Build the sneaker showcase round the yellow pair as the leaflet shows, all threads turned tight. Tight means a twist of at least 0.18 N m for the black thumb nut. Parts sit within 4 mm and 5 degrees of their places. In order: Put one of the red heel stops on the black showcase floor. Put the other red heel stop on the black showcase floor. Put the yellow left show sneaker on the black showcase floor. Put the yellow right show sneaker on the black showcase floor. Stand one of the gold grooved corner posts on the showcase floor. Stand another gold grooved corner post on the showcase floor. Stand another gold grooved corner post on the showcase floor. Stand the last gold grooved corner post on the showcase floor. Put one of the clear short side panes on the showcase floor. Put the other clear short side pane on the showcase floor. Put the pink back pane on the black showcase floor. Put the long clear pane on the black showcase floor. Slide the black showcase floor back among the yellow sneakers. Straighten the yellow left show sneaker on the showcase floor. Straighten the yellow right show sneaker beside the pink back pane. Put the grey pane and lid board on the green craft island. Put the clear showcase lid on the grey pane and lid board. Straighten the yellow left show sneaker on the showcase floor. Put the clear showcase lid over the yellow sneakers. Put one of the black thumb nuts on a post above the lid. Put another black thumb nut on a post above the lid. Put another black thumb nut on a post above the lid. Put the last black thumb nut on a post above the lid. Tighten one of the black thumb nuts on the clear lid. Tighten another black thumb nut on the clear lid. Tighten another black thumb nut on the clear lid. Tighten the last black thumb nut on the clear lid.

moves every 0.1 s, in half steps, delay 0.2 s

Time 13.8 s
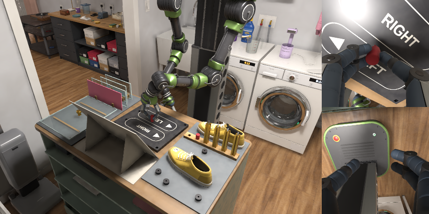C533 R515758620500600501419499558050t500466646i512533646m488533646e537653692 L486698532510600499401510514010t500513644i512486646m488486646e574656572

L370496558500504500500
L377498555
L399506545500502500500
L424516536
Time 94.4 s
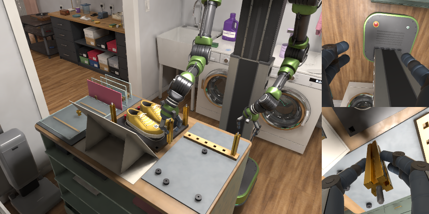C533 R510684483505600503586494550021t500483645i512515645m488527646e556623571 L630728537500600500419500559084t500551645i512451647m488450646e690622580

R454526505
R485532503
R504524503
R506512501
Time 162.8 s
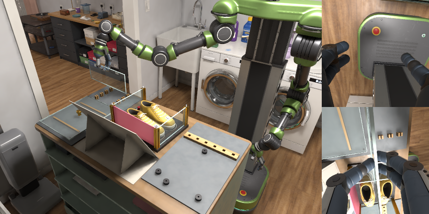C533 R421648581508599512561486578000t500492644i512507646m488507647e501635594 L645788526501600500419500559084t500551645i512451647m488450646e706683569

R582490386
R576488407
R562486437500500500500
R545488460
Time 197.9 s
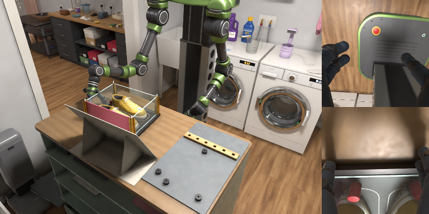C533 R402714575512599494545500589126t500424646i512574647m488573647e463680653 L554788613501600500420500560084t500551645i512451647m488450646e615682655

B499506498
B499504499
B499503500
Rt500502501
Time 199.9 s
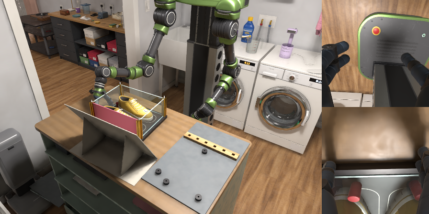C533 R412714571512599494546500589126t500425646i512574647m488574647e475680648 L565788607501600500421501561084t500551645i512451647m488450646e627682648

B499508498
B499508498
R516498493500500498500 B499508499
B498507499
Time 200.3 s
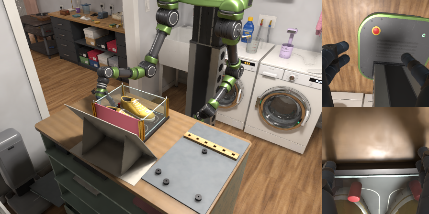C533 R415714570511599494547500588126t500425646i512574647m488574647e478680647 L568788605501600500421500561084t500551645i512451647m488450646e631682645

R520498492 B499506500
B499505500
B499503500
B499502499
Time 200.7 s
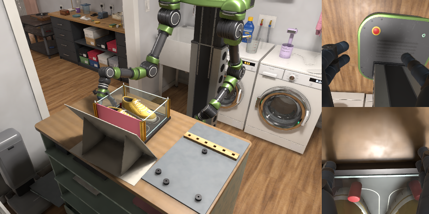C533 R418714569511599494547500588126t500425646i512574647m488574647e481680646 L571788604501600500421500562084t500551645i512451647m488450646e634683644

Rm500499500
hold
Rt500502501 B500501500
B500503500
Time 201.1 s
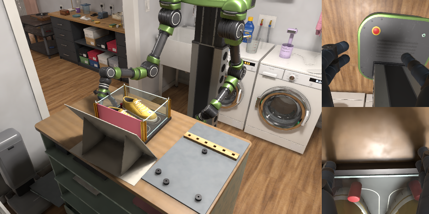C533 R419714569511599494547500588126t500425645i512574647m488574647e482680645 L572788603501600500421501562084t500551645i512451647m488450646e635682643

B499505499
B499506499
B499507499
B499508499
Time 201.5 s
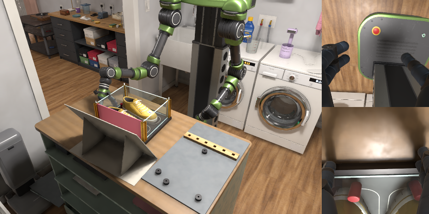C533 R419714569511599494547500588126t500425645i512574647m488574646e483680645 L573788603501600500421501562084t500551645i512451647m488450646e635682643

B498508499
B498509499
B498509499
Rm500500501 B498510498
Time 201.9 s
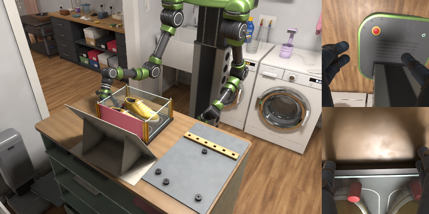C533 R422714567511599494548500588126t500425646i512574647m488574646e486680644 L576788601501600500422500562084t500551645i512451647m488450646e638682641

B498510498
B498510498
B498510499
Rt500502500m500500499 B498510499
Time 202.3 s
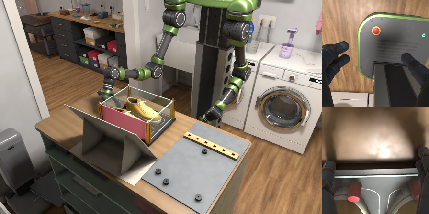C533 R426714566511599494548500588126t500425646i512574647m488574647e489680642 L579788599501600500422501563084t500551645i512451647m488450646e642682639

B498510498
B498509498
B499508499
Rt500502501 B499508499
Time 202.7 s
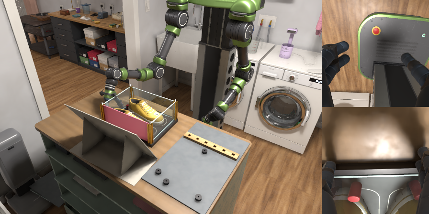C533 R429714565511599494549500587126t500425645i512574647m488574647e493680641 L583788597501600500422500563084t500551645i512451647m488450646e646682636

B499507499
R516498493 B499505499
B499504499
B499503499
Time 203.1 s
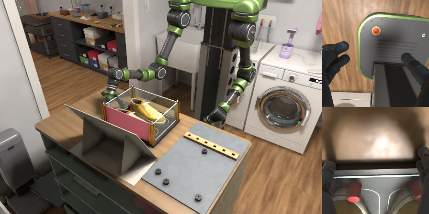C533 R432714564511599494549500587126t500425645i512574647m488574646e496680639 L585788595501600500423501563084t500551645i512451647m488450646e649682634

hold
Rt500502502 B500501500
B500502500
Rm500501501 B499503500
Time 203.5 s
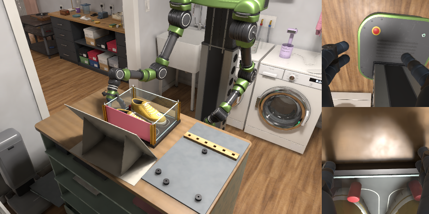C533 R433714564511599494549500587126t500425645i512574647m488574646e497680639 L586788595501600500423500563084t500551645i512451647m488450646e650682634

B499504500
Rt500503501 B499506499
B499508499
Rt500502500m500500499 B498509499
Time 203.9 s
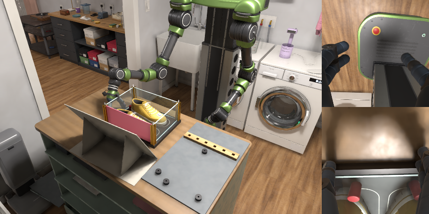C533 R433714564511599494549500587126t500425646i512574647m488574647e498680639 L587788594501600500423501564084t500551645i512451647m488450646e651682633

B498509499
B498509498
B498510498
B498510498
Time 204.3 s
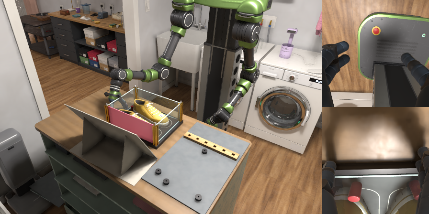C533 R437714562511599494550500587126t500425646i512574647m488574647e502680637 L591788592501600500423500564084t500551645i512451647m488450646e654683631

B499509499
B499508499
B498508499
B498507499
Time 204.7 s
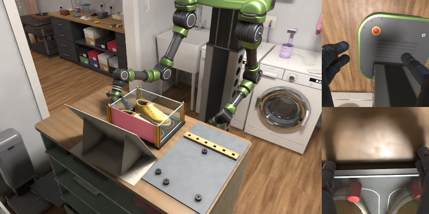C533 R440714561511599494550500586126t500425645i512574647m488574647e505680636 L594788590501600500423500564084t500551645i512451647m488450646e658682629

B499505499
B500504499
hold
hold
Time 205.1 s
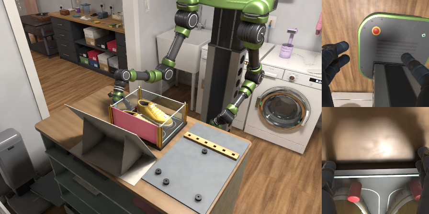C533 R442714560511599494551500586126t500425645i512574647m488574647e508680634 L596788589501600500424500564084t500551645i512451647m488450646e660682627

hold
R493498507500500500500t500506501i500496500m500495500 L505500497500510500500t500502500i500497500m500498500
R481496515t500513500i500488500m500488500 L507498495500524500500
R466490526m500487500 L512498490500548500500i500498500m500498500
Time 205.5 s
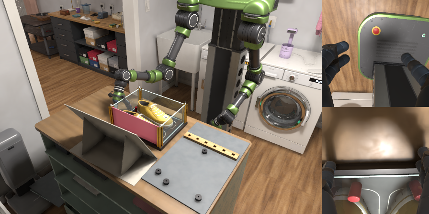C533 R443714560511599493551500586126t500425645i512574647m488574646e508680634 L597788589501600500424501565084t500551645i512451647m488450646e661682626

R457478530t500510499i500490499m500488500 L515496487500572500500
R460452525t500511500i500490500m500488500 L518496479500590498500
R467430522t500512500i500489500m500488500 L523496476500602498500
R458436538507490497500t500503500i500498500m500498500 L528496473500606498500
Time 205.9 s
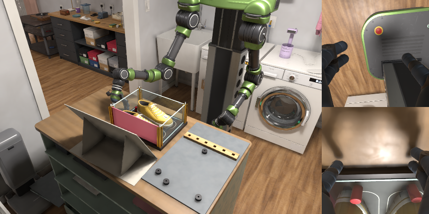C533 R438712563511599494550500586105t500438646i512561647m488560647e506679635 L599788587500600499442501582088t500553645i512448647m488449646e657684626

R438460565517476495500t500511500i500491500m500492500 L533494470500608500500
R417480589525462495500t500503500i500496500m500497500 L535494468500608500500
R404484605528454493500i500496500m500497500 L533494468500608500500
R398484614527448495500i500499500 L533492468500610498500
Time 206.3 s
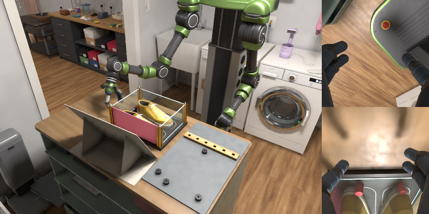C533 R430703570512599498546496589086t500449646i512552647m488551647e498674634 L603787582500600499503501600088t500553645i512448647m488448646e652687621

R399484618527446497500 L531490467498610498500
R401486619526444501500 L531488467498610498500
R403486619526444503500 L529484467500608500500
R405486620525444505500 L529482467500608498500
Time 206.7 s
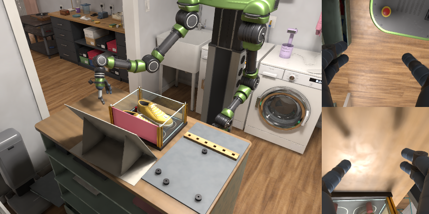C533 R412701590513597519517479596080t500451646i512549647m488548647e483662635 L609786576499600500565501576088t500553645i512448647m488448646e651688618

R406488622525442507500 L529480465500608498500
R410490625527440509500 L529480465498610498500
R411492627526436513500 L529482465498610500500
R417494630527434518500 L531486465498610500500
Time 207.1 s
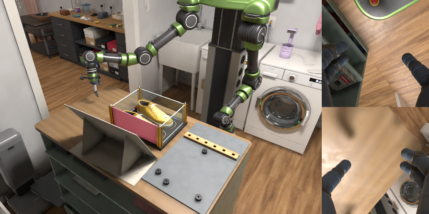C533 R394699612501593537484464592081t500451646i512549647m488548647e471650639 L613783570499600500598501520088t500553645i512448647m488448646e654687618

R422496635526430522500 L529484467498606500500
R433502642527422528500 L509454473498592500500
R450508647526416532500 L483416482500574500500
R489516649520408531500 L453376489500554502500
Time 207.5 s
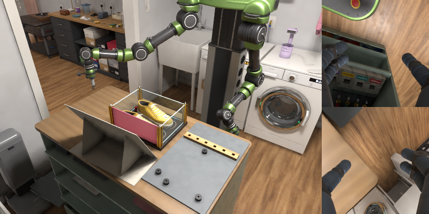C533 R380698633480586546458450576081t500451646i512549647m488548647e467647645 L618780565500600501592501462088t500553645i512448647m488448646e659684623

R531522643515402527500 L436354495500540502500
R577532627510400522500 L425344497500534502500
R609540609504402519500 L423342497502536500500
R631552581503406517500 L420342494500538498500
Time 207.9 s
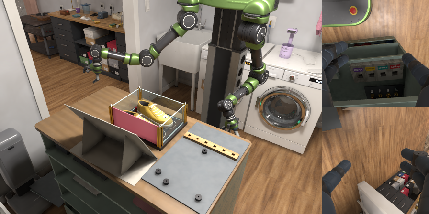C533 R372700662439572532437431534081t500451646i512548647m488548647e479666659 L612761561500600500565500424088t500553645i512448647m488448646e667681624

R640564556500412518500 L416344489501540496500
R642572534498418520500 L411346484499544494500
R642576524494424519500 L405352477497546493500
R641578518492428519500 L397362465497550495500
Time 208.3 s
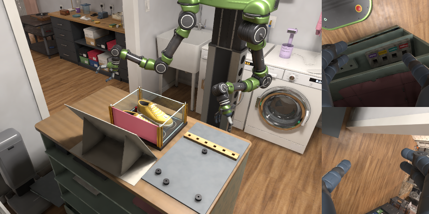C533 R393709677423564492437423495081t500451646i512548647m488548647e506685671 L598733560502600500546499411088t500553645i512448647m488448646e666684614

R638578515490432518500 L389374451498552498500
R626572511489436516500 L385382440500556502500
R611564508489444512500 L383388434501558506500
R583546504490458508500 L382388436498558508500
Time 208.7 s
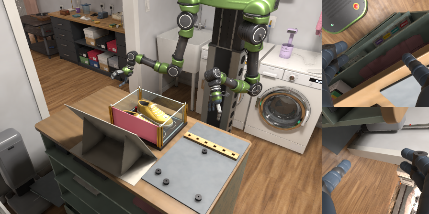C533 R418723680428553455454415473081t500451646i512548647m488548647e530692672 L580708554505600497517496402088t500553645i512448647m488448646e646692602

R556532503493472505500 L381388442496558511500
R530516502497486504500 L376388455492556511500
R514506501500494502500 L368394467492552511500
L354410487496546507500
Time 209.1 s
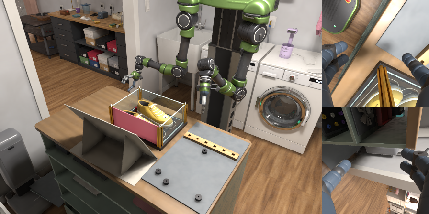C533 R434732681441546433468411467081t500451646i512548647m488548647e537693671 L559688543500600496482496402088t500553645i512448647m488448646e618693590

L342428503502540502500
L334450516507534495500
L330466523512530490500
L333484530515524487500
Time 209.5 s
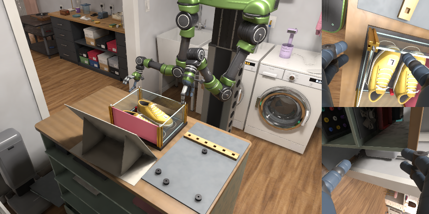C533 R436733681442545432470411467081t500451646i512548647m488548647e538693671 L533671539494600495454493411088t500553645i512448647m488448646e593685580

L343500532515518489500
R504498501 L374522528510514492500
L414540522507508495500
L459552512
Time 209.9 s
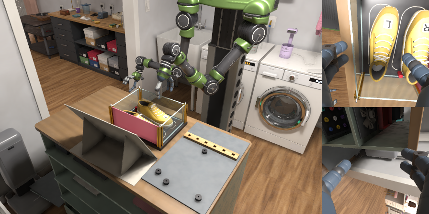C533 R435733681442545432469411467081t500451646i512548647m488548647e538693671 L502667544502600503440504420088t500553645i512448647m488448646e571671576

L493552505
L506538501
hold
hold
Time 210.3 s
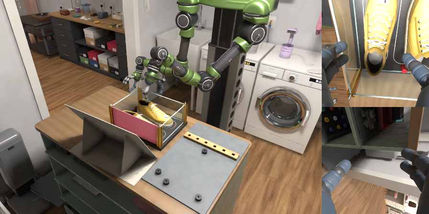C533 R436733681442545432469411467081t500451646i512548647m488548647e538693671 L491675547505600506437508422088t500553645i512448647m488448646e567668577

hold
hold
hold
hold
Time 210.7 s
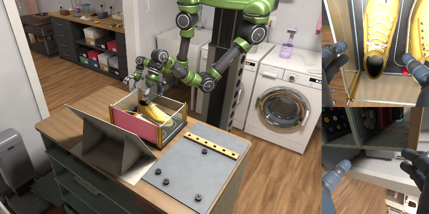C533 R436733681442545432469411467081t500451646i512548647m488548647e538693671 L492677547505600506438507422088t500553645i512448647m488448646e568669578

L506498499
L507498497
hold
hold
hold
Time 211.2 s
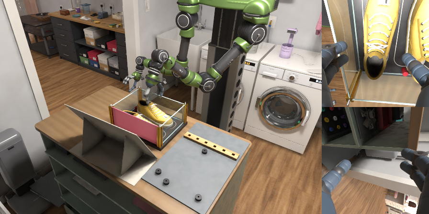C533 R436733681442545432469411467081t500451646i512548647m488548647e538693671 L492677547505600506438507422088t500553645i512448647m488448646e569669578

L504510501
L504522501
L504546501
L502564498
L502578498500500502500
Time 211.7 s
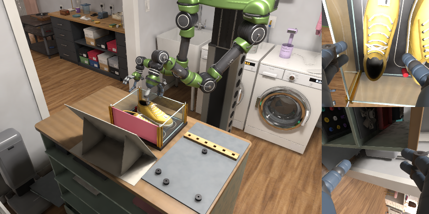C533 R436733681442545432469411467081t500451646i512548647m488548647e538693671 L492679547505600506438508422088t500553645i512448647m488448646e569670578

L502582500
L502578500
L504570501
L504554501
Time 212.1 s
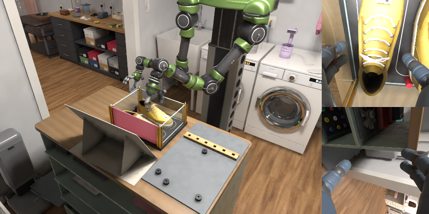C533 R436733681442545432469411467081t500451646i512548647m488548647e538693671 L492690546505600506438507422088t500553645i512448647m488448646e574674579

L504536501
L502518500
L502508500
hold
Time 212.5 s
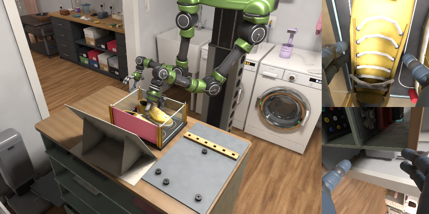C533 R436733681442545432469411467081t500451646i512548647m488548647e538693671 L492702547504600506437507422088t500553645i512448647m488448646e578677580

hold
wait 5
Lt500491500i500508500m500509500
Lt500487500i500512500m500512500
L502498500t500487500i500512500m500512500
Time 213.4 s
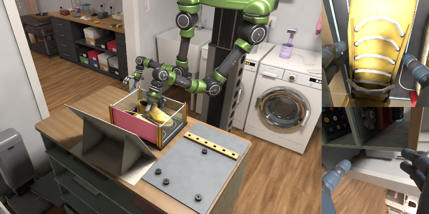C533 R436733681442545432469411467081t500451646i512548647m488548647e538693671 L492703547504600506438507422087t500552645i512448647m488449646e578677580

Lt500499500i500501500m500501500
Lt500492500i500506500m500505500
Lt500484498i500512499m500511499
Lt500478497i500516499m500515499
Lt500480497
Lt500478497i500519498m500517498
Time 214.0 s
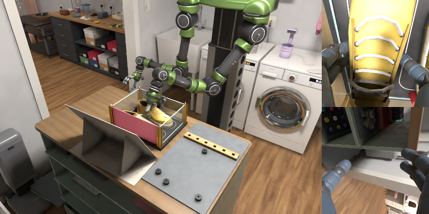C533 R436733681442545432469411467081t500451646i512548647m488548647e538693671 L492704546504600506437507422070t500543645i512456647m488457646e578677580

Lt500480497m500517498
hold
Li500516498
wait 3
Lt500479496i500517497m500517498
L504494501
L504490501
L506488501500496500500
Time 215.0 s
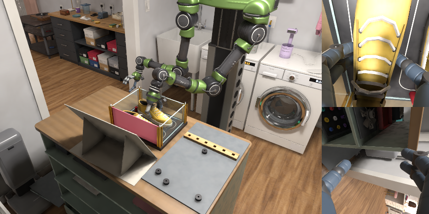C533 R436733681442545432469411467081t500451646i512548647m488548647e538693671 L492704547504600506438507422058t500537645i512462647m488463646e578677580

L508488502500494500500t500483497m500514498
L510492502500490500500t500486497i500512498m500511498
L512498502500490500500t500490499i500509499m500509499
L512500502500490500500t500493499i500506499m500506499
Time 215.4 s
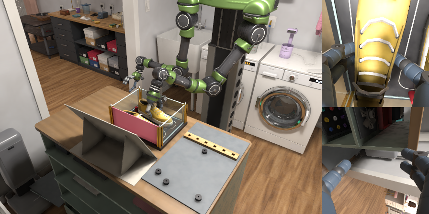C533 R436733681442545432469411467081t500451646i512548647m488548647e538693671 L492703547504600506439507421053t500534645i512464646m488465646e578677580

L508502502t500495499i500505499m500505499
Lt500496500i500503500m500503500
L504500501t500497500i500502500
hold
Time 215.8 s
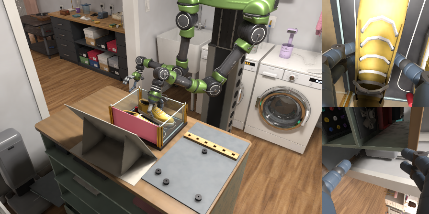C533 R436733681442545432469411467081t500451646i512548647m488548647e538693671 L494703547504600506443507418054t500535645i512464647m488465646e579678581

Lt500495499i500504499m500504499
Lt500493499i500505499m500506499
Lt500492498i500506499m500507499
L502498500t500496500i500503500m500503500
L502496500t500500501i500500501m500500501
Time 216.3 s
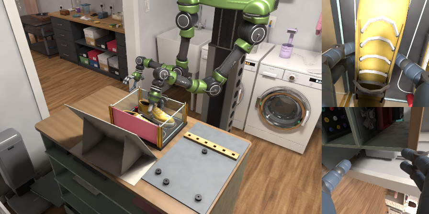C533 R436733681442545432469411467081t500451646i512548647m488548647e538693671 L494703547504600506444507418056t500536646i512463647m488464647e579678581

L502494500t500502500i500498500m500498500
Lt500502500i500497500m500497500
Lt500503499i500496499m500496499
Lt500507500i500493500m500493500
